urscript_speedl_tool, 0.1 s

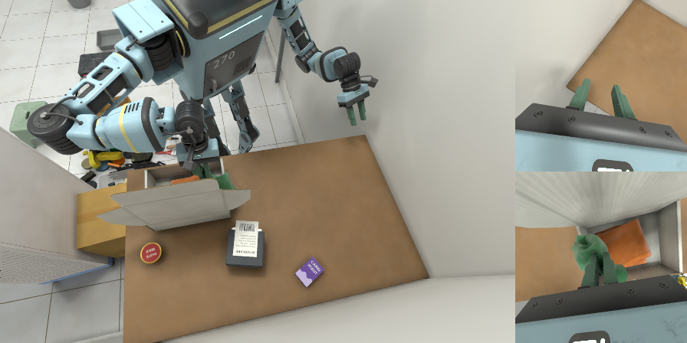R -135 694 313, 5 96 -28, -98 -1 -20, 9. L 422 759 589, 39 70 -60, -84 0 -54, 40. Base. Camera 901, 4 90 43, 100 -4 0

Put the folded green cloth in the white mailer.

speedl(in_tool([-0.040, 0.036, 0.144, 0.04, -0.05, -0.03]), a=5) # right
rq_move(238) # right
speedl(in_tool([0.000, 0.000, 0.000, 0.00, 0.00, 0.00]), a=5) # left
rq_move(162) # left
set_base([0.000, 0.000, 0.00])
